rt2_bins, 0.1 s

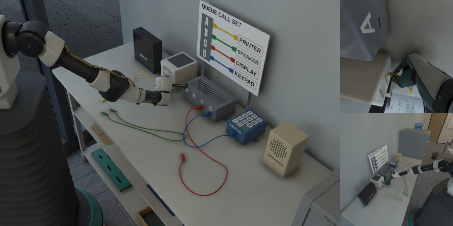R 405 -640 43, 100 -2 -7, -7 10 -99, 0, tips 16 38 124, 16 56 125, 7 45 63, -11 43 56, -22 42 51. Base. Camera -1094 -587 1119, 76 -4 -65, -5 -100 0

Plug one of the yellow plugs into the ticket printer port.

0 129 127 128 129 128 128 255 128 128 128 128 128 128 128 128 128 128 128 128 128 128 128 128 128 128
